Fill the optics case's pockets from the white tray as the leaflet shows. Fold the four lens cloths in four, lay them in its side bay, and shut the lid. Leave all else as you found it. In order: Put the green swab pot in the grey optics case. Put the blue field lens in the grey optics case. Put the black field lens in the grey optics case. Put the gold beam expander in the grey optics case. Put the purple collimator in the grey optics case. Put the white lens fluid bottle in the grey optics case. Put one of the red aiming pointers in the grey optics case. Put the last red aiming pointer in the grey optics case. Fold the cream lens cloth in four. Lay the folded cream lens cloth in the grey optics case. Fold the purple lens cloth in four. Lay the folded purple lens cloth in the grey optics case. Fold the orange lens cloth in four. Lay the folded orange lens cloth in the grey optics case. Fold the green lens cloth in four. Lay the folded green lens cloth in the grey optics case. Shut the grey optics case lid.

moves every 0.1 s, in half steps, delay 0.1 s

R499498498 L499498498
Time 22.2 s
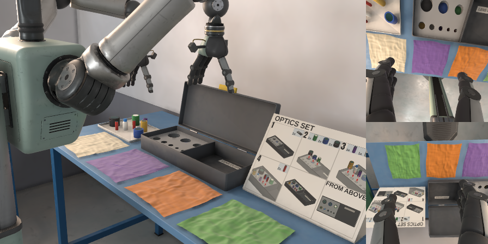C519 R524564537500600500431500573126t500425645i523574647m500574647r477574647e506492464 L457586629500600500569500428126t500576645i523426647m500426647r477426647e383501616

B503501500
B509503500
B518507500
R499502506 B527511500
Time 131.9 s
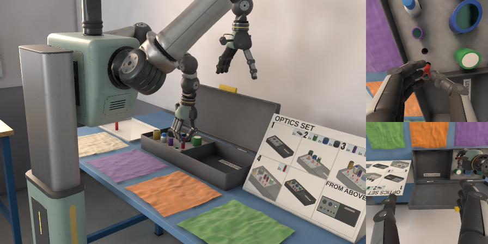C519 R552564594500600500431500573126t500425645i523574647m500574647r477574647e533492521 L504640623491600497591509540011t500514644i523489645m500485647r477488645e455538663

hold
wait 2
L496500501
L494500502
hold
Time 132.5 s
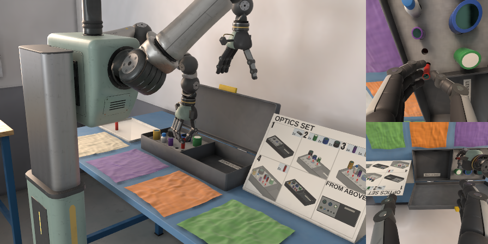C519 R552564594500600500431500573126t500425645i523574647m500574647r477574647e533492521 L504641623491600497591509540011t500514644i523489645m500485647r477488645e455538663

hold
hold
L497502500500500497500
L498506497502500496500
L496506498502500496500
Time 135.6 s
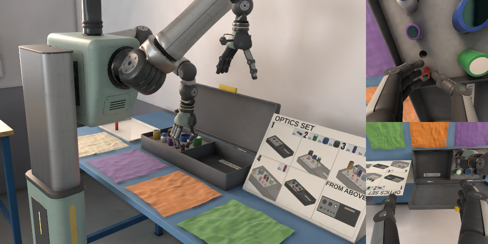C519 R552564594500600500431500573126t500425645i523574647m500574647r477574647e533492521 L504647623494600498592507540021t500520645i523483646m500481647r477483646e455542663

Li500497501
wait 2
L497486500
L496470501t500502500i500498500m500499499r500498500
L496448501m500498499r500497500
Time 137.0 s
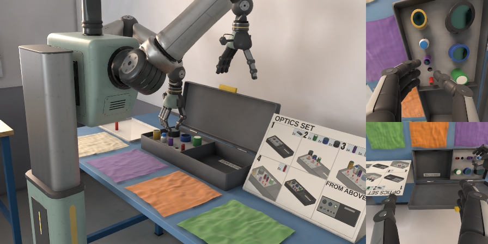C519 R552564594500600500431500573126t500425645i523574647m500574647r477574647e533492521 L488632640495600498589505545026t500523645i523479647m500479647r477479646e433531679

L436500567500494500500e422498540
L434500569502494499500e420500534
L436498567502494499500e419500530
L434498569502494499500e418502525
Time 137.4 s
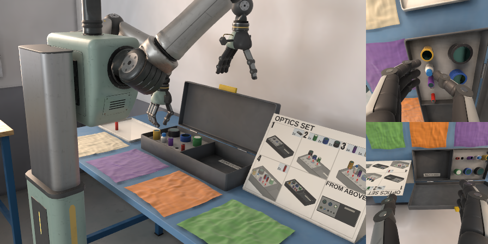C519 R552564594500600500431500573126t500425645i523574647m500574647r477574647e533492521 L474632656496600499587504549026t500523645i523479647m500479647r477479646e414531687

L436498567502494499500e417504521
L435500566500494500500e418506515
L435498566500494500500
L436498567502494499500
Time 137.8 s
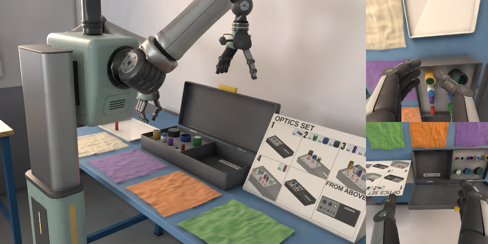C519 R551564594500600500431500573126t500425645i523574647m500574647r477574647e533492521 L462632669497600498585503553026t500523645i523479647m500479647r477479646e400531690

L436498567502494499500
L437498566503492500500
L436498567503492500500e434508496
L437498569502494499500e434510493
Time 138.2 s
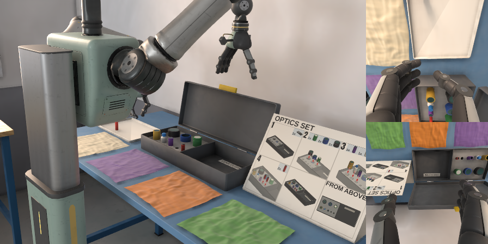C519 R551564594500600500431500573126t500425645i523574647m500574647r477574647e533492521 L447632686498600499582502557026t500523645i523479647m500479647r477479646e377534691

L436500567502494499500e437514490
L436500567502494499500
L436498567502494499500
L436498565503494500500
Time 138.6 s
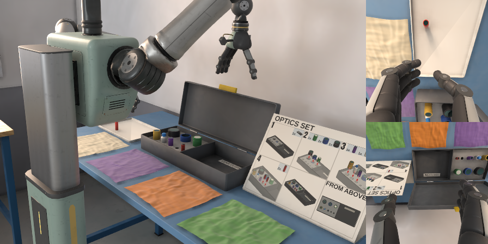C519 R551564594500600500431500573126t500425645i523574647m500574647r477574647e533492521 L433632702500600499579501561026t500523645i523479647m500479647r477479646e363538688

L438500563503494500500
L446506557502494499500
L455516547
L472536526501498502500e501506502
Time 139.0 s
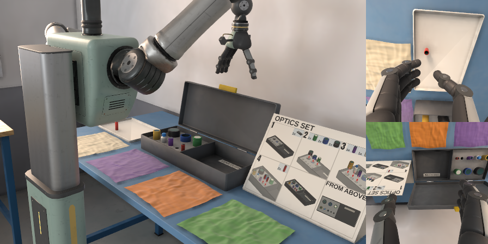C519 R551564594500600500431500573126t500425645i523574647m500574647r477574647e533492521 L420634716501600500576500565026t500523645i523479647m500479647r477479646e355543686

L489550509501498502500
L499546498
L502532496e506518505
L500514497
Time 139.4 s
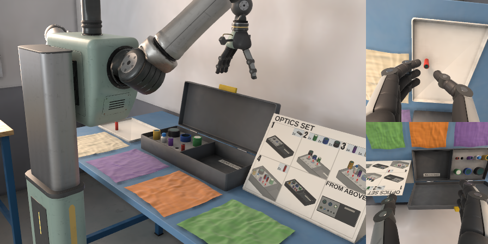C519 R551564594500600500431500573126t500425645i523574647m500574647r477574647e533492521 L418643718500600500576500565026t500523645i523479647m500479647r477479646e357545687

hold
hold
hold
hold
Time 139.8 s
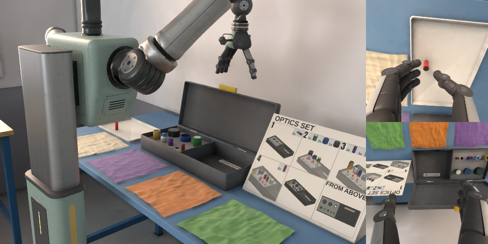C519 R551564594500600500431500573126t500425645i523574647m500574647r477574647e533492521 L418645718500600500576500565026t500523645i523479647m500479647r477479646e357546687

hold
L502498496
L502498493
hold
hold
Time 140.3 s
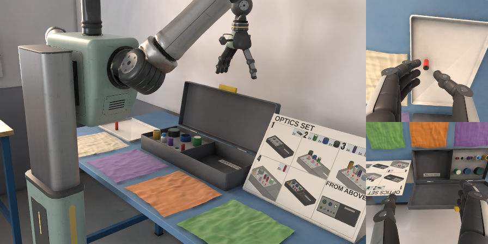C519 R551564594500600500431500573126t500425645i523574647m500574647r477574647e533492521 L418645718500600500576500565026t500523645i523479647m500479647r477479646e357546687

L500506497i500501500m500501500
L499518496t500499500
L498530497t500496499i500503499m500503499r500502500
L498534497t500499500i500501500m500501500r500499500e509520505
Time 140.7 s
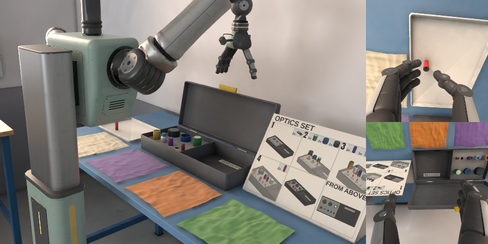C519 R551564594500600500431500573126t500425645i523574647m500574647r477574647e533492521 L418649718500600500576500565024t500522645i523480647m500480647r477479646e358547688

L500528497r500501500
L498518497
L500506497
L500500497
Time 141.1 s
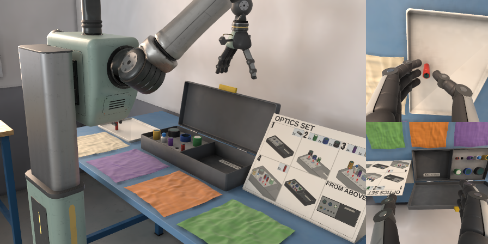C519 R551564594500600500431500573126t500425645i523574647m500574647r477574647e533492521 L418654718500600500576500565023t500521645i523480647m500480647r477480646e358549688

hold
hold
Lt500497500i500504500m500504500r500502500
Lt500496500i500505500m500505500r500504500
Lt500495500i500505500m500505500
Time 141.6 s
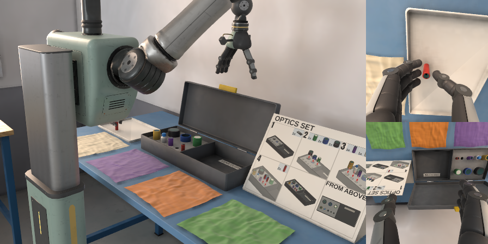C519 R551564594500600500431500573126t500425645i523574647m500574647r477574647e533492521 L418654718500600500576500565019t500519645i523483647m500483647r477481646e358549688

Lt500496500i500505500m500505500r500504500
Lt500496500m500504500r500504500
Lt500500501m500501500r500504501
Lt500499499m500502499r500499500
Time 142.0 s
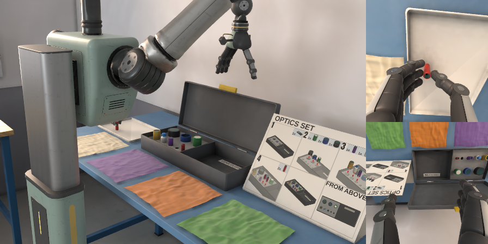C519 R551564594500600500431500573126t500425645i523574647m500574647r477574647e533492521 L418654718500600500576500565014t500517645i523487647m500485647r477486646e358549688

Lt500495498i500502499m500504498r500500499
Lt500492497i500503499m500505498r500501499
Lt500492497i500503498m500505498r500502499
Li500503499m500507498r500502499
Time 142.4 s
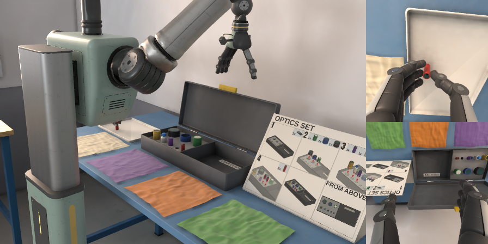C519 R551564594500600500431500573126t500425645i523574647m500574647r477574647e533492521 L418654718500600500576500565012t500515644i523489646m500485647r477486646e358549688

hold
Lm500509497
Lr500501500
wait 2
L500486497
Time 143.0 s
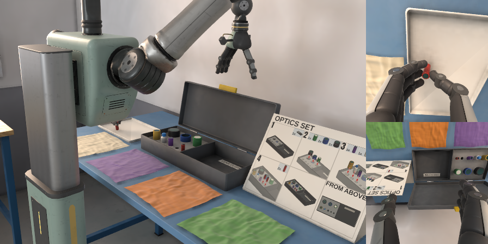C519 R551564594500600500431500573126t500425645i523574647m500574647r477574647e533492521 L418654718500600500576500565011t500514644i523492645m500484647r477488645e358549688

L500472497
L500452497
L500436497
L502422496
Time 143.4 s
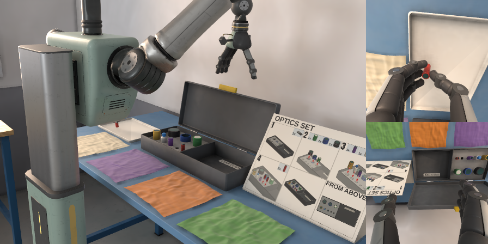C519 R551564594500600500431500573126t500425645i523574647m500574647r477574647e533492521 L418646718500600500576500565011t500514644i523492645m500484647r477488645e356547687

L505418491
L520436474
L538460458
L552480442498500501500e537476512
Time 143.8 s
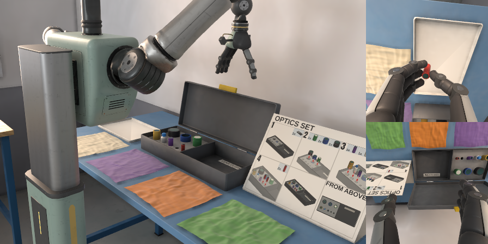C519 R551564594500600500431500573126t500425645i523574647m500574647r477574647e533492521 L421632714500600500576500565011t500514644i523492645m500484647r477488645e356544687

L561494432e549476515
L563498428498500501500
L565498427e562474515
L563498428498500501500e564470514
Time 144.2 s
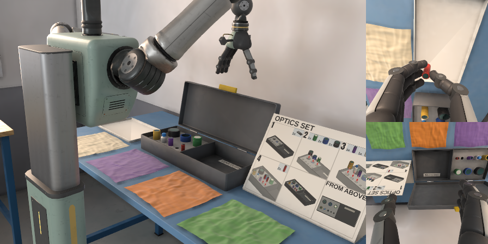C519 R551564594500600500431500573126t500425645i523574647m500574647r477574647e533492521 L432630702499600500576501565011t500514644i523492645m500484647r477488645e364541689

L562498430e570480512
L562498430e573486509
L563496431497500500500e578486506
L562498430
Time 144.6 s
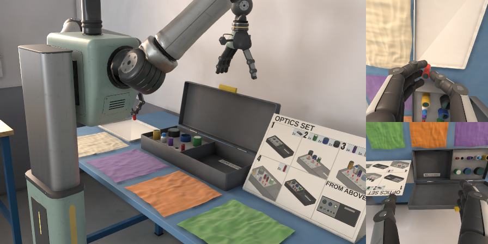C519 R551564594500600500431500573126t500425645i523574647m500574647r477574647e533492521 L448630685498600499576502565011t500514644i523492645m500484647r477488645e383535692

L562500430498500501500
L562498430498500501500
L563498428e587478488
L562498430497500500500e588470480
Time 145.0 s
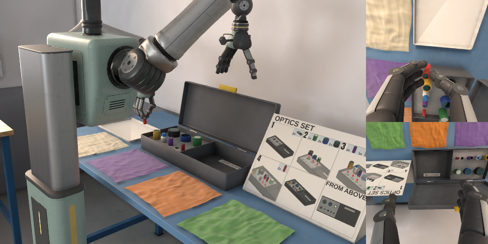C519 R551564594500600500431500573126t500425645i523574647m500574647r477574647e533492521 L462630669497600498576504565011t500514644i523492645m500484647r477488645e401532691

L562496430e588484477
L560498431498500501500t500496499m500510496e586496477
L560500431e583500474
L563498431e582502469
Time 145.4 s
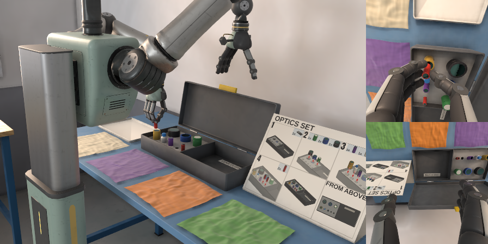C519 R551564594500600500431500573126t500425645i523574647m500574647r477574647e533492521 L476630654496600497576505565011t500514644i523492645m500485647r477488645e420529685

L560498431497500500500e579506464
L562498430
L560500434498500501500
L554504438
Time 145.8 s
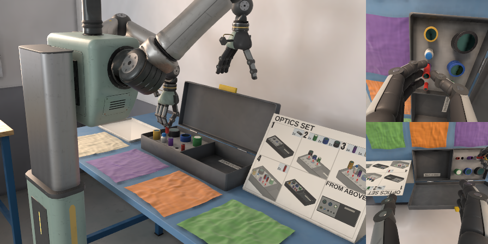C519 R552564594500600500431500573126t500425645i523574647m500574647r477574647e533492521 L490630639495600496576506565012t500514644i523492645m500485647r477488645e437530676

L542514450
L525530470
L507542489
L497538500
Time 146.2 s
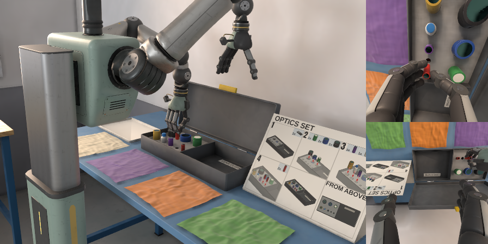C519 R552564593500600500431500573126t500425645i523574647m500574647r477574647e533492521 L498634630494600496576507565012t500514644i523492645m500485647r477488645e445534671

L496528501
L496514501
hold
hold
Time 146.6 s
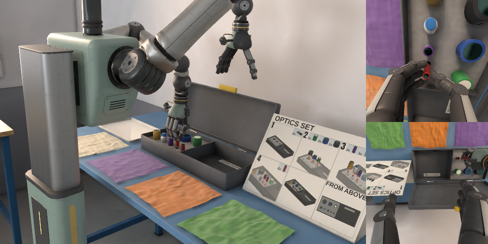C519 R552564594500600500431500573126t500425645i523574647m500574647r477574647e533492521 L498641630495600495576507565012t500514644i523492645m500485647r477488645e446538671

hold
L497498500
hold
L496498501
L494500502
hold
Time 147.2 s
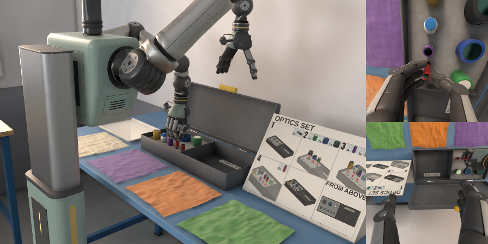C519 R552564594500600500431500573126t500425645i523574647m500574647r477574647e533492521 L498641630495600495576507565012t500514644i523492645m500485647r477488645e446538672

hold
hold
L497502500
L496504501
L496504501
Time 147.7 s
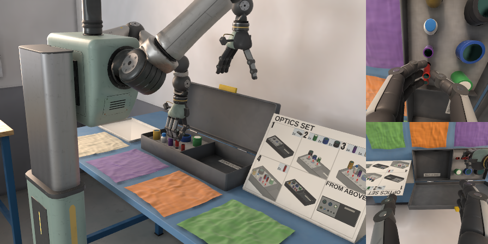C519 R552564594500600500431500573126t500425645i523574647m500574647r477574647e533492521 L498641630495600495576507565012t500514644i523492645m500485647r477488645e446538672

L497504500
L497504500
L497506500
L497506500
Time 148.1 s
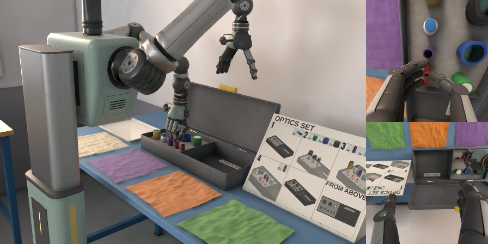C519 R552564594500600500431500573126t500425645i523574647m500574647r477574647e533492521 L498643631495600496576507565012t500514644i523492645m500485647r477488645e446539672

L497506500
L497508500
L497510500
L497510500502500499500
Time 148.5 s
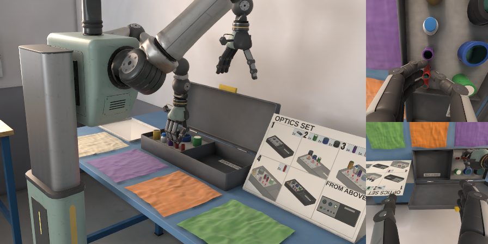C519 R552564594500600500431500573126t500425645i523574647m500574647r477574647e533492521 L497645631495600495576507565012t500514644i523492645m500485647r477488645e447541672

L497510500e505500496
L497508500
L497506500
hold
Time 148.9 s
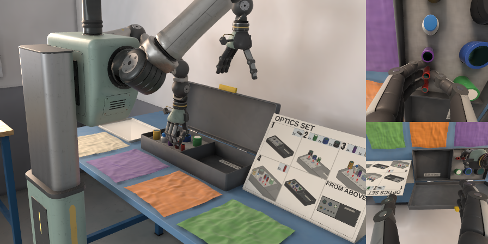C519 R552564594500600500431500573126t500425645i523574647m500574647r477574647e533492521 L498647631495600496576506565012t500514644i523492645m500485647r477488645e447541671

hold
hold
Lt500497499m500505499
Lt500499500m500501500
